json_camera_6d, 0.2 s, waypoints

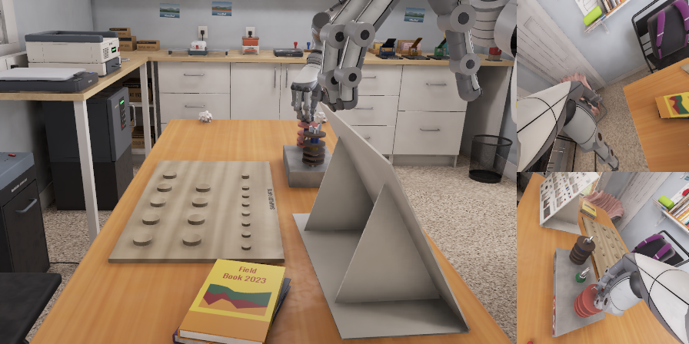R 142 -158 1360, -2 94 34, -61 26 -75, 9, tips 16 37 135, 26 62 136, 7 61 135, -11 46 63. L 118 -70 392, -1 94 34, 96 -8 27, 104, tips 9 10 133, 25 -112 135, 6 -113 135, -11 -113 131. Base. Camera 453, 2 -94 -34
{"right": {"position": [0.142, -0.158, 1.360], "rotation": [0.793, 0.220, -0.569, -0.610, 0.263, -0.748], "gripper": 0.009, "thumb": [0.016, 0.037, 0.135], "index": [0.026, 0.062, 0.136], "middle": [0.007, 0.061, 0.135], "ring": [-0.011, 0.046, 0.063]}, "left": {"position": [0.118, -0.070, 0.392], "rotation": [-0.283, -0.330, 0.900, 0.959, -0.084, 0.271], "gripper": 0.104, "thumb": [0.009, 0.010, 0.133], "index": [0.025, -0.112, 0.135], "middle": [0.006, -0.113, 0.135], "ring": [-0.011, -0.113, 0.131]}, "base": [0.000, 0.000, 0.000]}

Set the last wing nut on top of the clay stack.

{"right": {"position": [0.142, -0.157, 1.361], "rotation": [0.676, 0.261, -0.689, -0.736, 0.222, -0.639], "gripper": 0.000, "thumb": [0.016, 0.045, 0.132], "index": [0.025, 0.056, 0.134], "middle": [0.007, 0.058, 0.135], "ring": [-0.011, 0.046, 0.062]}, "left": {"position": [0.118, -0.071, 0.392], "rotation": [-0.283, -0.330, 0.901, 0.959, -0.083, 0.271], "gripper": 0.104, "thumb": [0.009, 0.010, 0.133], "index": [0.025, -0.112, 0.135], "middle": [0.006, -0.113, 0.135], "ring": [-0.011, -0.113, 0.131]}, "base": [0.000, 0.000, 0.000]}
